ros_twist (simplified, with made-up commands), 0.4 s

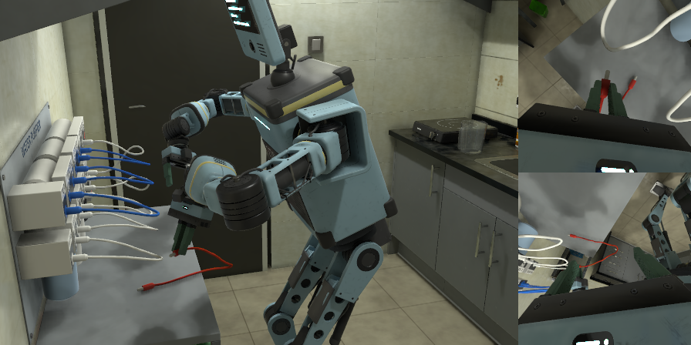R 373 -173 963, 2 68 -74, -79 -44 -42, 100. L 426 203 923, 38 26 -89, 60 -80 2, 14. Base. Camera 525 1448 1532, -23 -92 -31, -97 25 -1

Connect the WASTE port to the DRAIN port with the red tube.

right_twist: {linear: {x: 0.000, y: 0.000, z: 0.000}, angular: {x: 0.00, y: 0.00, z: 0.00}}
right_gripper: {position: 0.100}
left_twist: {linear: {x: 0.017, y: -0.043, z: 0.180}, angular: {x: -0.04, y: -0.01, z: -0.26}}
left_gripper: {position: 0.000}
cmd_vel: {linear: {x: 0.000, y: 0.000}, angular: {z: 0.000}}
